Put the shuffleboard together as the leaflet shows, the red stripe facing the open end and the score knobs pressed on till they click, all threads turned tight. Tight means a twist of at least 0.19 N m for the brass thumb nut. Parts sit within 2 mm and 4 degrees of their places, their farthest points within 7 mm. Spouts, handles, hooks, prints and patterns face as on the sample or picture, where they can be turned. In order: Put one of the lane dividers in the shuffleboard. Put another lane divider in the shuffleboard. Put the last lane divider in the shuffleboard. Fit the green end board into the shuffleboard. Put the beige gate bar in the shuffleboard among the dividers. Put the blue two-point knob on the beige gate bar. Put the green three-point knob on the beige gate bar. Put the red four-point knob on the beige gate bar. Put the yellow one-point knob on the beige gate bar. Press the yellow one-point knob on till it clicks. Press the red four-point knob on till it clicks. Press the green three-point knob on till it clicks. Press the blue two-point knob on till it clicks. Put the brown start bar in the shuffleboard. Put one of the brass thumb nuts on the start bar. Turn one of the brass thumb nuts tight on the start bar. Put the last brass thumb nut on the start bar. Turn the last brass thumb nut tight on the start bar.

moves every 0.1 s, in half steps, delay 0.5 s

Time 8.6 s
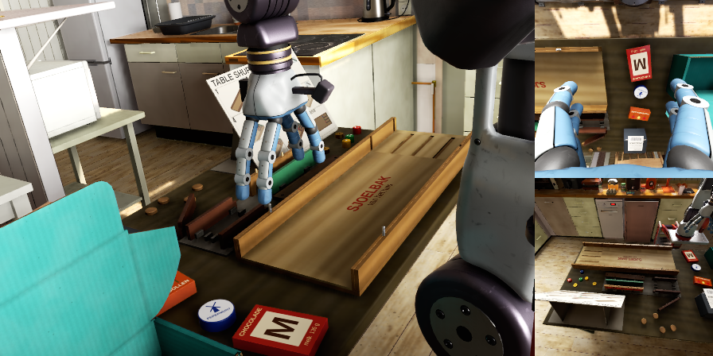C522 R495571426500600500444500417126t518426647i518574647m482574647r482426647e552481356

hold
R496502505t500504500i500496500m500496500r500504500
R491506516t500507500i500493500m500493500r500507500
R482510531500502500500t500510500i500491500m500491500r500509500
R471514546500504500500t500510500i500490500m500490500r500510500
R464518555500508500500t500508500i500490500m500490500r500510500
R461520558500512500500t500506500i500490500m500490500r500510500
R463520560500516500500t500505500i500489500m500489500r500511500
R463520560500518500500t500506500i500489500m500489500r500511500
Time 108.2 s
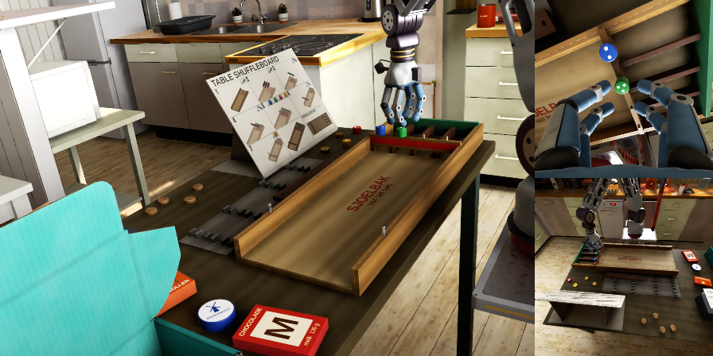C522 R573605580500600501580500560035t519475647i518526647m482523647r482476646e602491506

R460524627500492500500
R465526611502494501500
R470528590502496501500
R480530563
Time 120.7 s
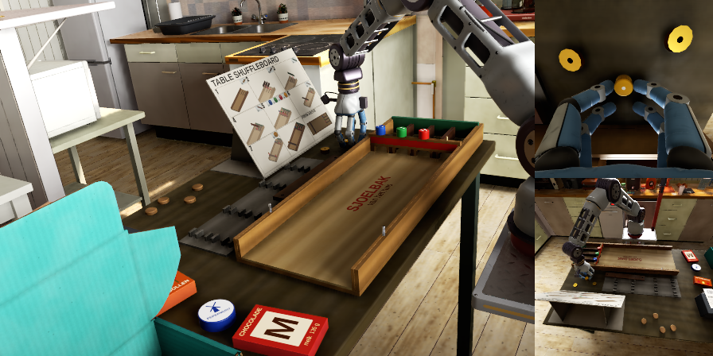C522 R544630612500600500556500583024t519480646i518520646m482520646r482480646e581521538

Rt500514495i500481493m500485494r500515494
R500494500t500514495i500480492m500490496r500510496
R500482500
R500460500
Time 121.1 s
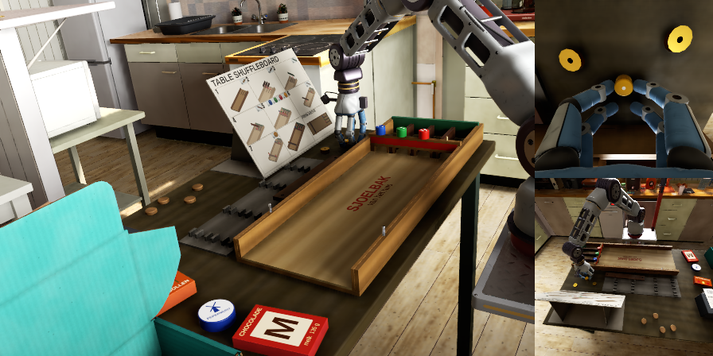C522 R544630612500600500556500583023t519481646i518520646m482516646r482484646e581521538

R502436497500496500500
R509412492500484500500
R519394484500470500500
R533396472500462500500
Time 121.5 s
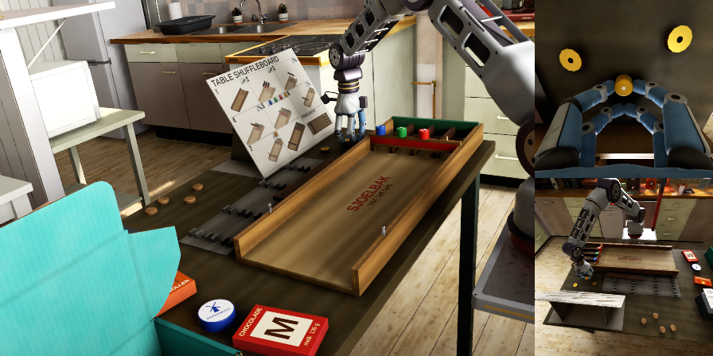C522 R544629612500600500556500583020t519482646i518518646m482506642r482494642e581521538

R547412460500460500500
R564442448500460500500
R579470434498458499500
R593488422498454499500
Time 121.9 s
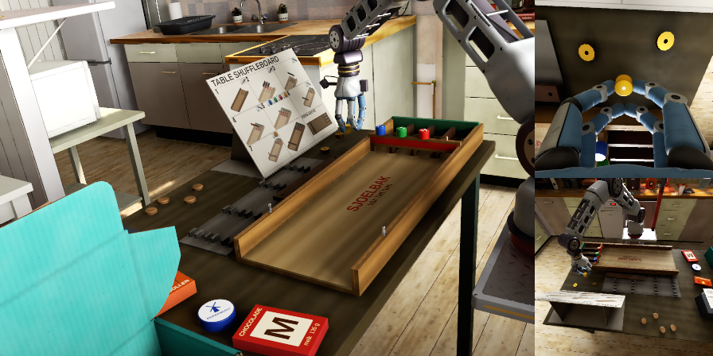C522 R545615611499600500550500587020t519482646i518518646m482506642r482494642e583516534

R601496415498450499500
R609498411498448499500
R609500411498448499500
R606502412500448500500
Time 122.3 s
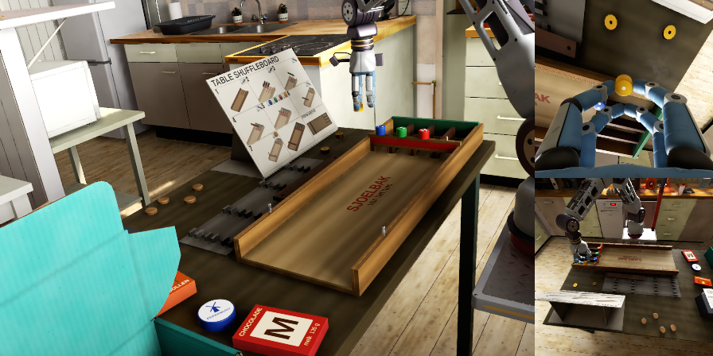C522 R555600602499600501524499597020t519482646i518518646m482506642r482494642e591504523

R599504417498452499500
R589512424498462499500
R574522438498476499500
R554532455500488497500
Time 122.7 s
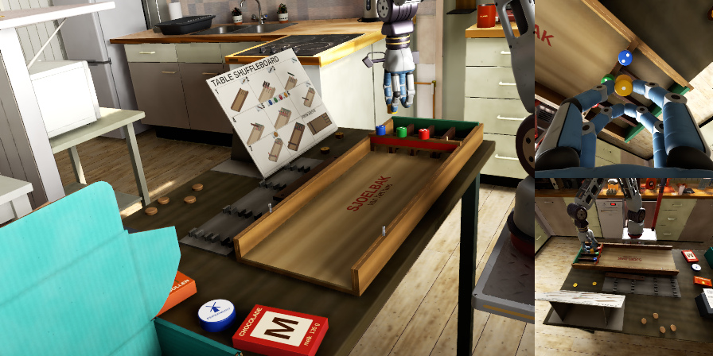C522 R576599585500600500489500599020t519482646i518518646m482506642r482494642e602492509

R531538476
R513534490
R505524496500500500500
R500512500
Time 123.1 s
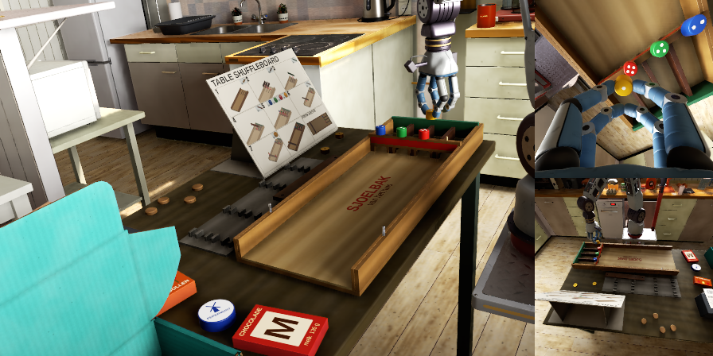C522 R597601568499600500459499591020t519482646i518518646m482506642r482494642e613484491

R500504500
hold
hold
hold
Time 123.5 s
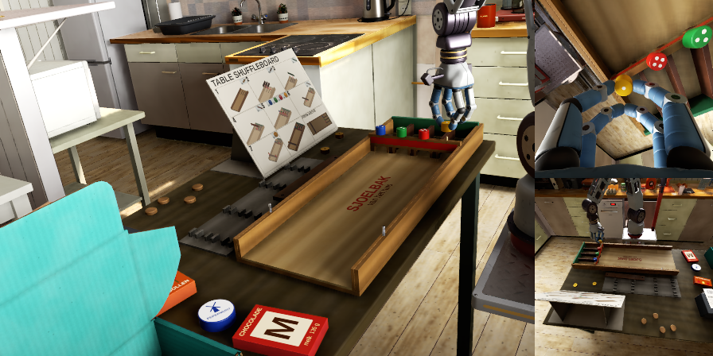C522 R601607564501600500457500590020t519482646i518518646m482506642r482494642e613485492

hold
R502504501
R502506501
R502508501
R500508500
R500510500
R500510500
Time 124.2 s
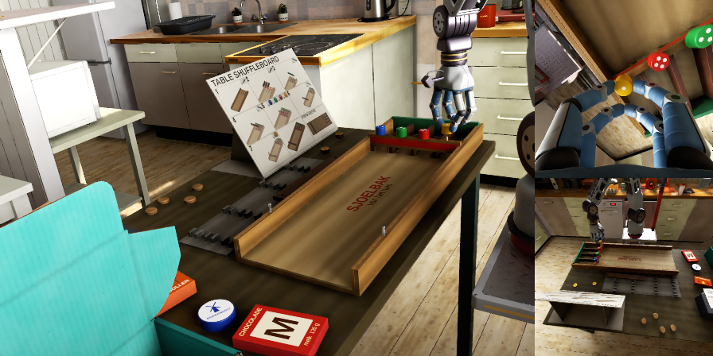C522 R601608564500600501457500590020t519482646i518518646m482506642r482494642e613485493

R500512500
R500514500
R500514500
R500510500
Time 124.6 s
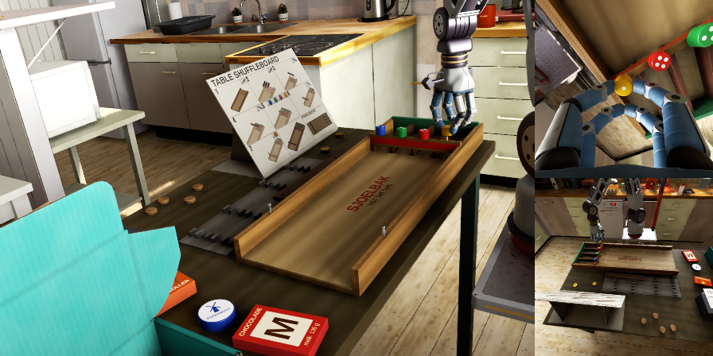C522 R602610564500600501457500590020t519482646i518518646m482506642r482494642e613485494

R500506500
hold
hold
Rt500507498i500490497m500497499r500503499
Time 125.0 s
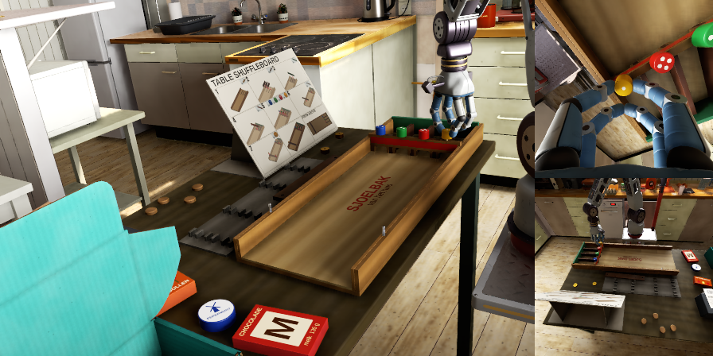C522 R601612564500600501457500590020t519483646i518518646m482506642r482494642e613486495

R500500500t500501500i500499500m500499500r500501500
Rt500499500i500501500m500501500r500499500
hold
R500500500t500499500i500501500m500501500r500499500
R500498500m500501500r500499500
R500492500t500497500i500503500m500503500r500497500
R500484500
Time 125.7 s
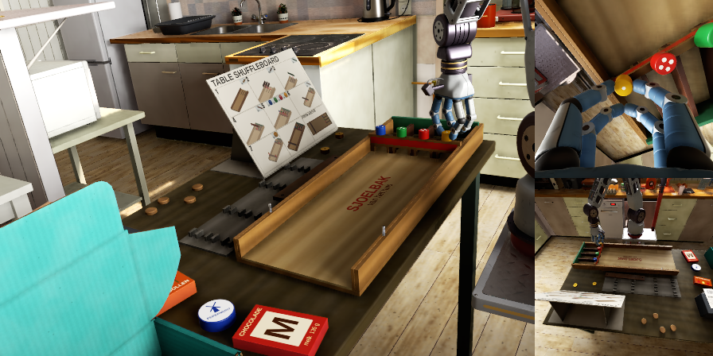C522 R601613564500600501457500590022t519481647i518519646m482507643r482493643e613486496

R500476500m500505501r500495501
R500474500i500500499m500509503r500491503
R500480500i500499500m500510503r500490503
R500488500
Rm500505501r500495501
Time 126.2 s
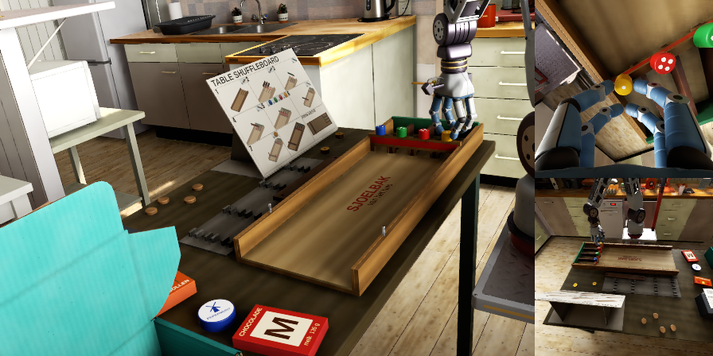C522 R601612564500600500457500590027t519479647i518522646m482509643r482491642e613486496

Rm500503501r500497501
hold
hold
Rt500503500i500497500m500498500r500502500
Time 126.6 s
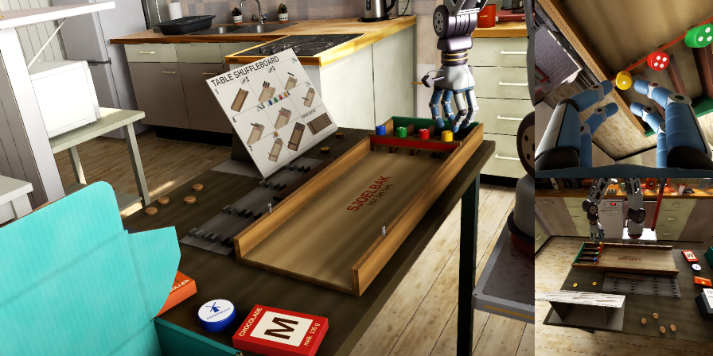C522 R601608564500600501457500590029t519478646i518522646m482518645r482482645e613485492

Rt500505500i500496500m500496500r500504500
R500500500499500502500i500495500m500496500r500504500
Rt500505500i500495500m500496500r500504500
Rt500505500i500495500m500496500r500504500
Rt500505500i500495500m500496500r500504500
Rt500505500i500495500m500496500r500504500
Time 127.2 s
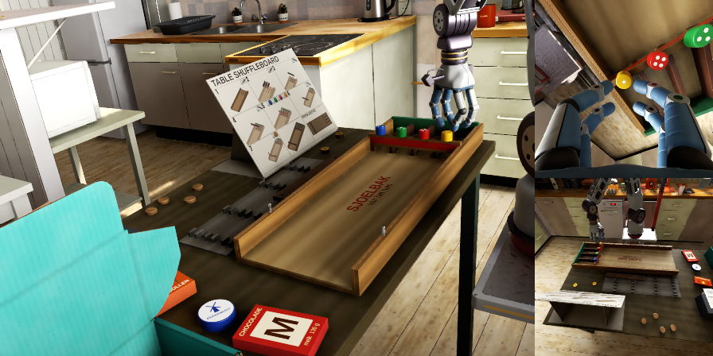C522 R601608564500600501457500590026t519479646i518521646m482521646r482479646e613485492

R500502500t500505500i500495500m500496500r500504500
Rt500505500i500495500m500496500r500504500
Rt500505500i500495500m500496500r500504500
R500502500t500505500i500495500m500496500r500504500
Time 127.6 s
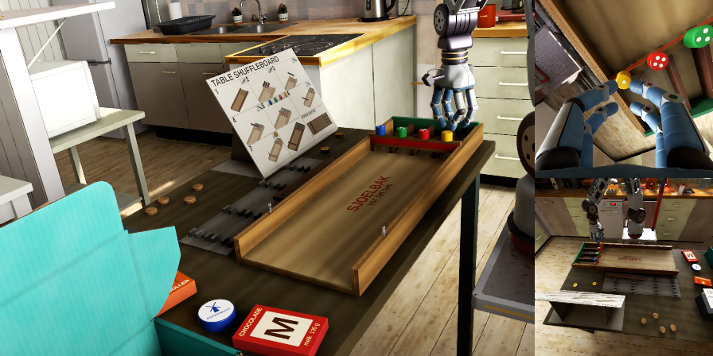C522 R601608564500600500457500590013t519486646i518515646m482516646r482484646e613485492

R500504500i500496500m500495500r500504500
R500510500m500495500r500504500
R500516500i500496499m500495500r500505500
R500522500t500505498i500492497m500496498r500504498
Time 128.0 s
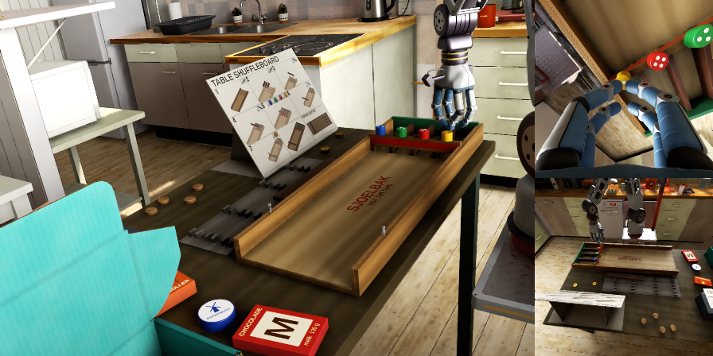C522 R601608564500600500457500590001t519492647i518509647m482512646r482489646e613485493

R500528500t500511495i500485493m500488494r500512494
R498536499t500523487i500468480m500471481r500529481
R500540500t500533477i500456464m500459466r500541466
Rt500533477i500455463m500458465r500542465
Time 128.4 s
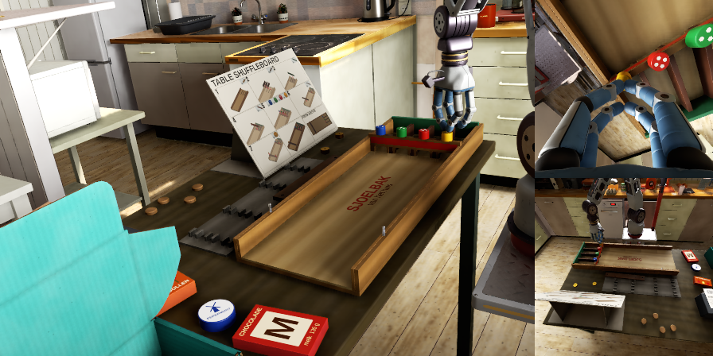C522 R601609564500600500457500590000t519494647i518507647m482507647r482493647e613485493

R498536503i500456464r500541466
R498522503m500459466
R498506503i500456465
R496492502
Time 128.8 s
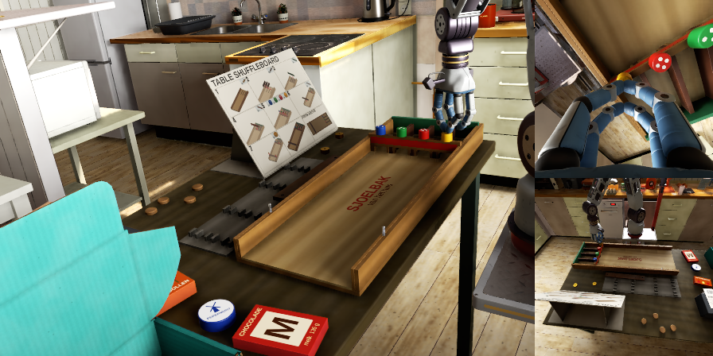C522 R601610564499600500457500590000t518496645i518505646m482505645r482495645e613485494

R491480506
R475474516i500455463
R457482530
R446496539
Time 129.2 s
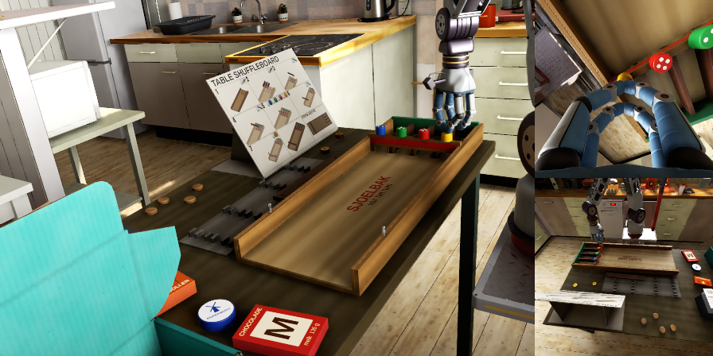C522 R602610564498600499457500590000t518496645i518505645m482504645r482495645e613485495

R447506538
R464518525
R483524512
R498528503t500527482i500461471m500465473r500535474
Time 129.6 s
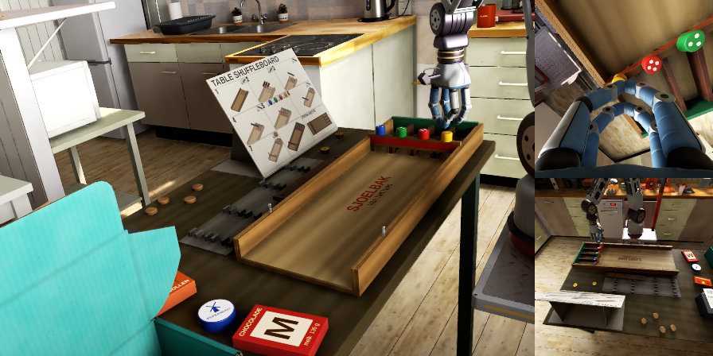C522 R598607566500600500457500590000t519497645i518506646m482504645r482495645e613485493

R500528500t500520488i500469480m500473482r500527482
R500532500t500522487i500468479m500471481r500529481
R501536498t500531477i500456464m500460466r500540466
R501538498t500531478
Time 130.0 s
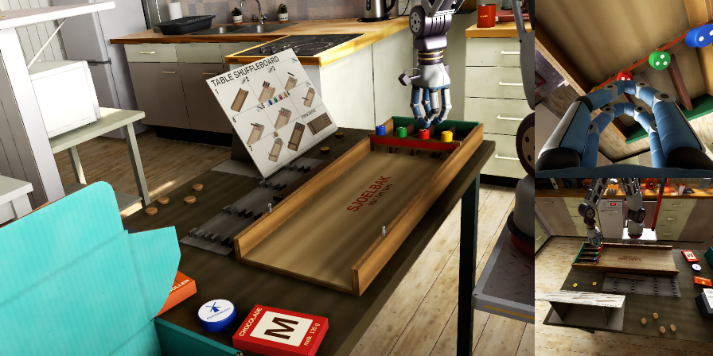C522 R589609572500600500457500590000t519497645i518505646m482504645r482495645e609488500

R501534498
R500520497t500532478i500456465m500459466r500541466
R500506497
R500492497r500541467
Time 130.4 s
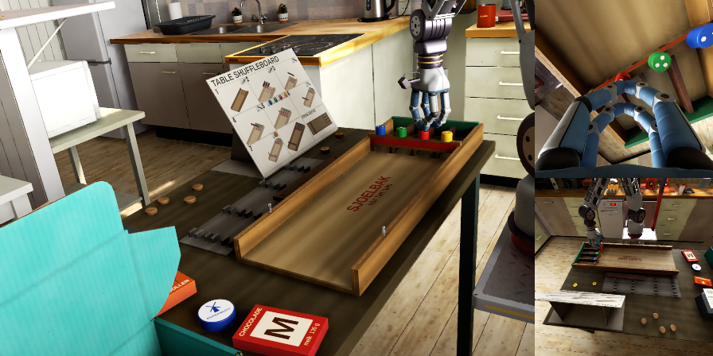C522 R589610573499600500457499590000t519496645i518505645m482505645r482495645e608488502

R501482498t500532478
R500482500
R500492500501500498500i500455464
hold
